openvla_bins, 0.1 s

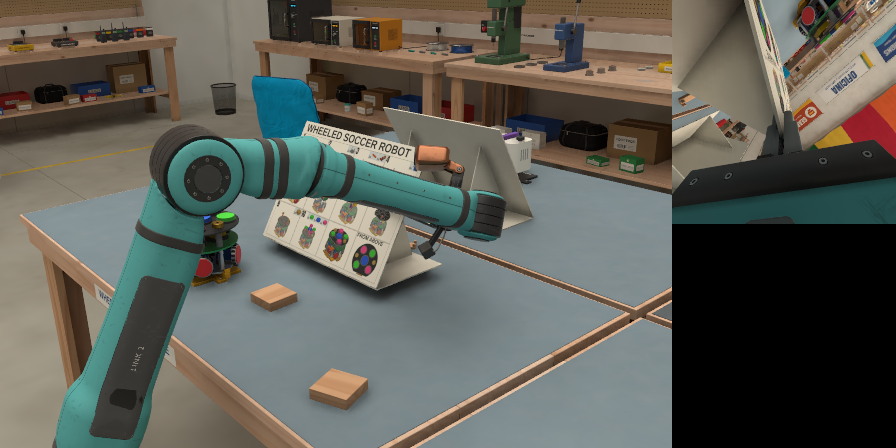R 117 -34 1523, -67 -8 73, -70 -26 -67, 3. Base. Camera 670, -4 -94 -34

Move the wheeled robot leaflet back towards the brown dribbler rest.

128 129 129 128 128 128 1 128 128 128
